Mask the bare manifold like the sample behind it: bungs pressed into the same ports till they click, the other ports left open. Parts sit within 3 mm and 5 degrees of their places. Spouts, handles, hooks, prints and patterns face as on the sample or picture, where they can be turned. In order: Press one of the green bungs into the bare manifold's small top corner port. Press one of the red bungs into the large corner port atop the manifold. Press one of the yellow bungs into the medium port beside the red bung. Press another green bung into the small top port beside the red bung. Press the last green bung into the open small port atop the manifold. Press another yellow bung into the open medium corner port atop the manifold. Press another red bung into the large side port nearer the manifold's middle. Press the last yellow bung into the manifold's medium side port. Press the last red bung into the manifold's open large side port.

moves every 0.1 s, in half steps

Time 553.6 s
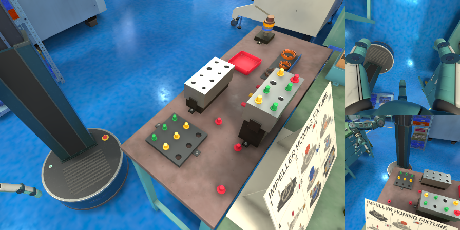C551 R382641290504599490416498446148t500416653i573542653m427542653e355583351

hold
R507492512499500498500t500506500i495497500m505497500
R517478530496502495500t500512500i490494500m510494500
R529462555494502490500t500511500i490494500m510494500
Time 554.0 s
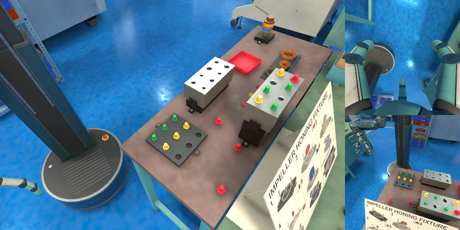C551 R384638293506599488416499446133t500425653i565537653m435537653e355585354

R537448575492502486500t500508500i491495500m509495500
R543438588493502483500t500506500i491495500m509495500
R543436590492504481500t500505500i491495500m509495500
R545438590494504481500t500506500i491495500m509495500
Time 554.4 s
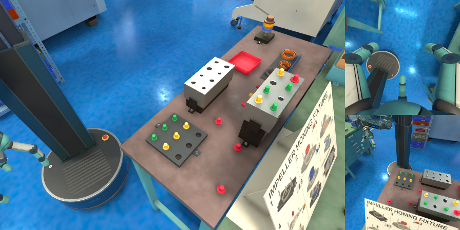C551 R393626311518597481415506448111t500433653i554531653m446531653e353592371

R545438590496504480500t500507500i491495500m509495500
R543438590496504480500t500508500i490494500m510494500
R543438590497504482500t500508500i490494500m510494500
R542440587498504484500t500508500i490494500m510494500
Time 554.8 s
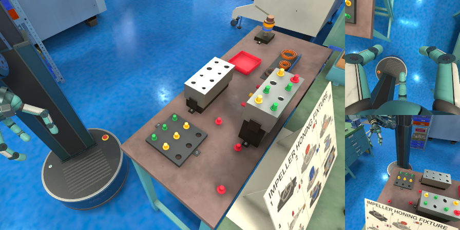C551 R402613329529593478415515450086t500443653i542524653m458524653e351595385

R540444583498502486500t500508500i490494500m510494500
R534454566500502489500t500508500i489494500m511494500
R523468547501500493500t500510500i489494500m511494500
R512482525t500512500i489493500m511493500
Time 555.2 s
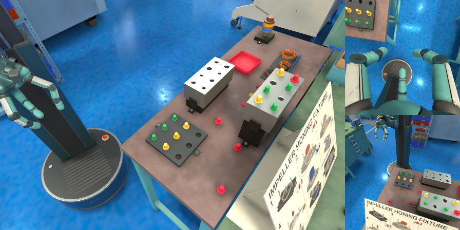C551 R408604342535591477415520451059t500455653i530517653m470517653e349596392

Rt500512500i489493500m511493500
Rt500513499i490494499m510494499
R500500500t500513499i494497499m506497499
Rt500513500i496498500m504498500
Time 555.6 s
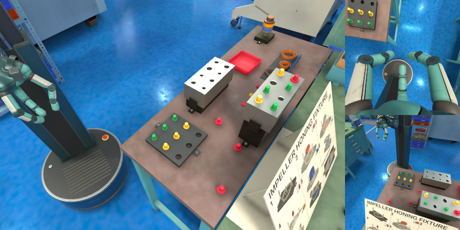C551 R409603342535591477415521451032t500471652i519511652m481511652e349596393

Rt500504500i498499499m502499499
Rt500507497i488493495m512493495
Rt500503500i499500500m501500500
Rt500505499i495497498m505497498 B500500506
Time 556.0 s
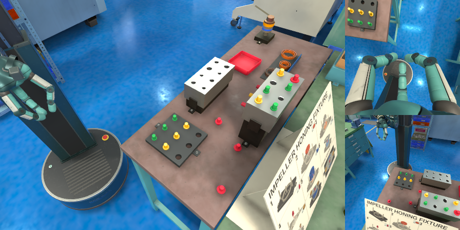C551 R409604342535591477415521451019t500479652i514508651m486508651e349596393

Rt500498501i505503502m495503502 B500500519
Rt500501501 B500500536
R503500501 B500500552
Ri502501501m498501501 B500500563
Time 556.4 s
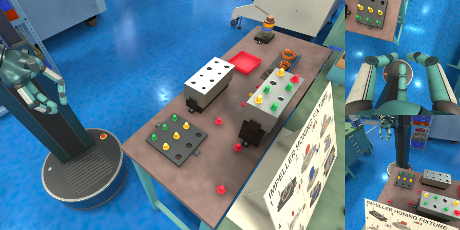C551 R416604351538591482421521442023t500480652i517510652m483510652e351596394

B500500571
R501500502 B500500574
B500500573
B500500569
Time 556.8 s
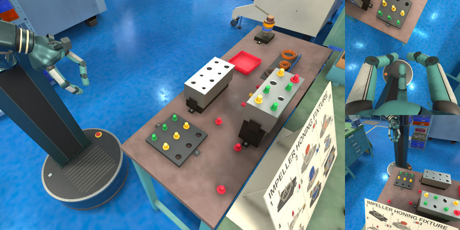C551 R427604369541591490435521427024t500480653i518510652m482510652e354596397

B500500560
B500500548
R499500498 B500500533
B500500517
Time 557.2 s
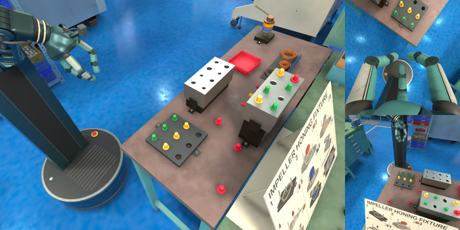C551 R432604381542591495445521419024t500480653i518510652m482510652e356596400

B505500504
R498500496 B517500499
B533500499
R509504494 B546500500
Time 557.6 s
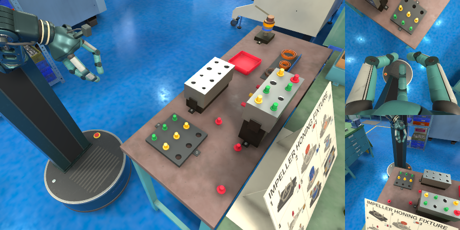C551 R438603377542590495445521419024t500480653i518510652m482510652e362596397

B556500500
B561500500
B561500500
B556500500
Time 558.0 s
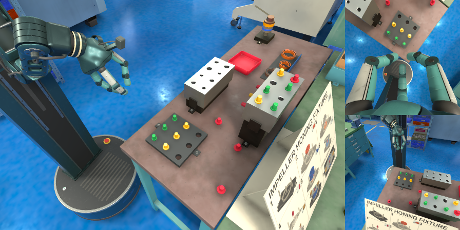C551 R459604365541591495445521419024t500480653i518510652m482510652e383596384

B546500500
B533500500
B518500500
hold
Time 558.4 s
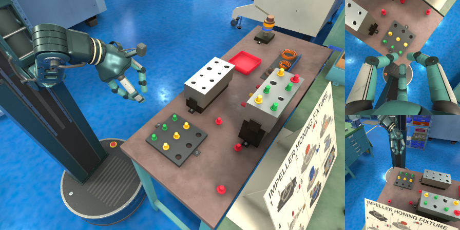C551 R472604357541591495445521419024t500480653i518510652m482510652e395596376

hold
hold
hold
hold
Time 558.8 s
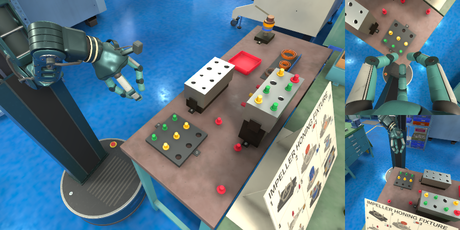C551 R470603358542591495445521419024t500480653i518510652m482510652e395596377

hold
R502504499
R498510501e500512500
R496522502e500524500
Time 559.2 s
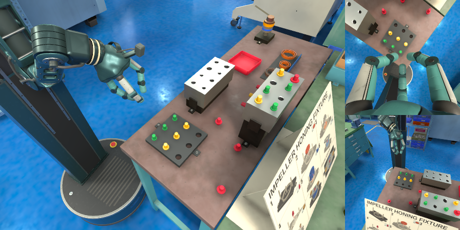C551 R471605357542591495445521419024t500480653i518510652m482510652e395596377

R498534501e502538499
R502544499e498544501
R502554499e495546504
R500554500e495544504
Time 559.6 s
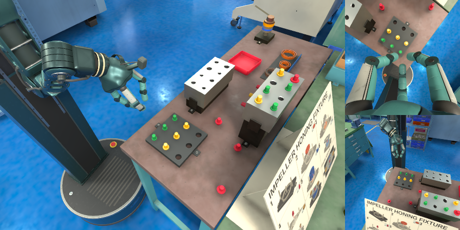C551 R471615357542591495445521419024t500480653i518510652m482510652e395605377

R498548501e498544501
R500544500e500544500
R500542500e502544499
R500542500e502544499
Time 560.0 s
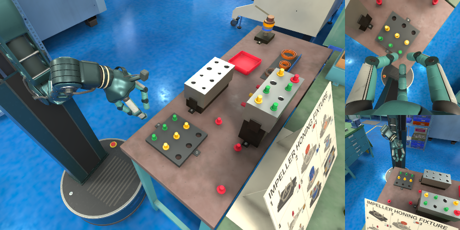C551 R471625357542591495445521419024t500480653i518510652m482510652e394614377

R500544500e500544500
R500544500e500544500
R500544500e500544500
R500544500e500544500
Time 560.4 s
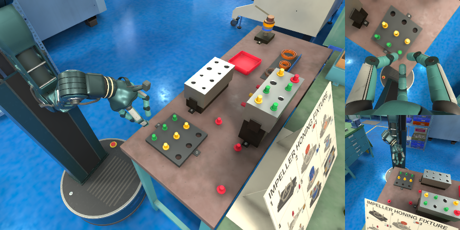C551 R471634357542591495445521419024t500480653i518510652m482510652e394623377

R500542500e502544499
R500544500e500544500
R500544500e500544500
R500544500e500544500
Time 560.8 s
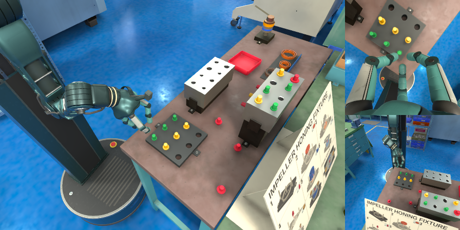C551 R471642357542591495445521419024t500480653i518510652m482510652e394632377

R500542500e502544499
R500538500e503544497
R500532500e509544494
R500522500e507532495
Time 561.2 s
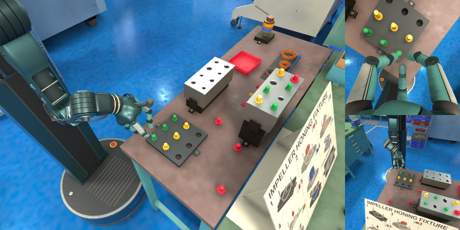C551 R471651357542591495445521419024t500480653i518510652m482510652e395641377

hold
hold
hold
hold
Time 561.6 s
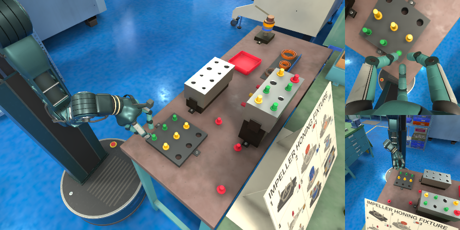C551 R471651357542591495445521419024t500480653i518510652m482510652e395643376

hold
R500508506
R501516513500502500500
R503522514
R505522511500502500500
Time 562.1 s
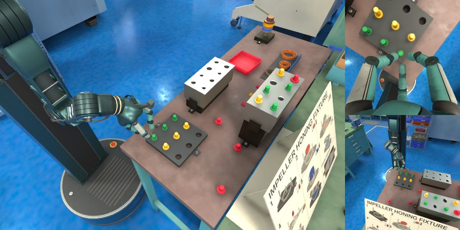C551 R471654359542591495444521420024t500480653i518510652m482510652e393643378

R505520507
R505516502
hold
R503504501
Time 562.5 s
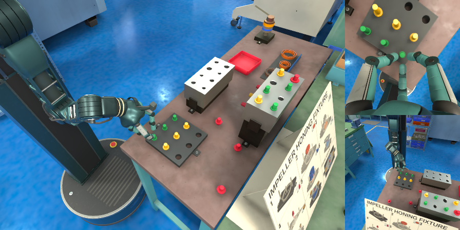C551 R472657360541591495444521420024t500480653i518510652m482510652e391643379

hold
hold
hold
R504508498
R508516499499502498500
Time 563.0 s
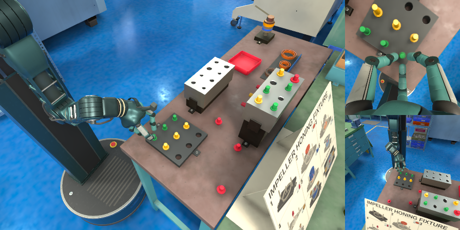C551 R473658360542591494444521420024t500480653i518510652m482510652e391643379

R511522500
R510522498t500503500i498499500m502499500
R507516497t500505500i496498500m504498500
R506510498t500505500i496498500m504498500
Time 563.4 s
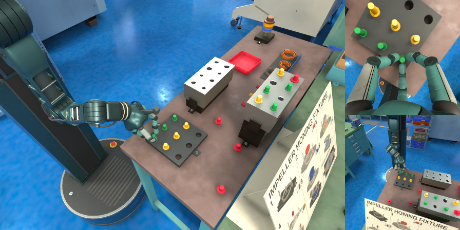C551 R474662360542591494443521420020t500483653i516509652m484509652e390643380

Rt500505500i496497500m504497500
Rt500505500i496497500m504497500
R500496500t500501500i495497500m501500500
R500492500t500506497i493496496m508495496
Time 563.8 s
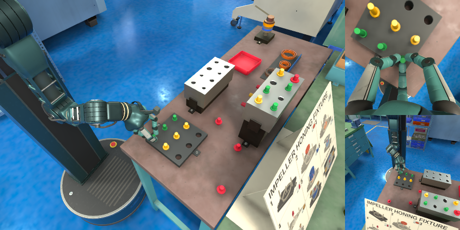C551 R475662360542590494443521420012t500486653i512507654m487508653e390643380

R500482500t500515491i481489487m520489487
R503472503t500520488i477487482m524486483
R516460513500496500500i478487484m522487484
R532452526501492502500
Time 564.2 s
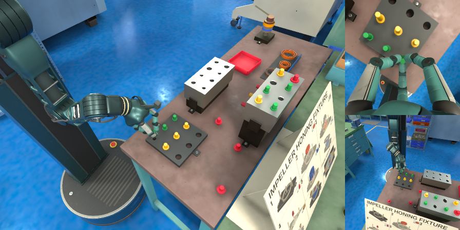C551 R477655361542590495445521419008t500488652i511506652m489506651e393643378

R551444540501488502500t500518490
R567440553500484504500
R576440560500480504500
R581442562500476506500
